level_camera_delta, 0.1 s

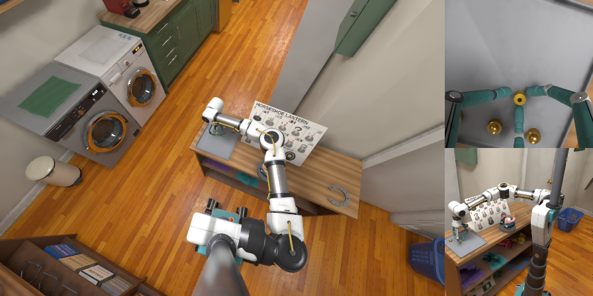R -36 995 568, 0 100 0, -79 0 61, 28, tips 0 -20 199, 17 10 200, -18 11 200. Base. Camera 1014, 0 91 42, 100 0 0

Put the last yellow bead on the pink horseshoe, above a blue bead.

R500500500500500500496t500502501i497498500m503498500 B500500500
